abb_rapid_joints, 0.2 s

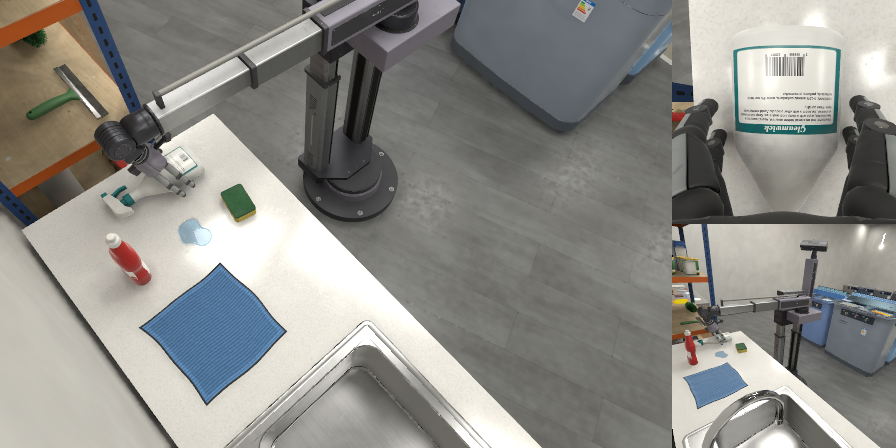R joints 92 211 245 -1 -112 -94, 15 -844 30, -1 37 -93, 100 3 0, 126, tips 19 -74 146, 18 75 147, -18 74 147, -18 -74 147. Torso joints 838. Camera 828 -1080 1235, -29 36 -89, 68 73 8
MoveAbsJ [92.0,211.1,245.2,-1.5,-112.0,-94.1], vmax, fine, tool0;
g_MoveTo 126.1;
Set_thumb [18.8,-74.4,146.2];
Set_index [18.4,74.5,146.8];
Set_middle [-18.4,74.2,146.8];
Set_ring [-18.4,-74.4,146.8];
Set_torso [838.4];

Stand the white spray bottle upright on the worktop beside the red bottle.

Set_index [18.4,74.5,146.9];
Set_middle [-18.4,74.1,146.8];
Set_ring [-18.4,-74.3,146.9];
Set_torso [839.3];
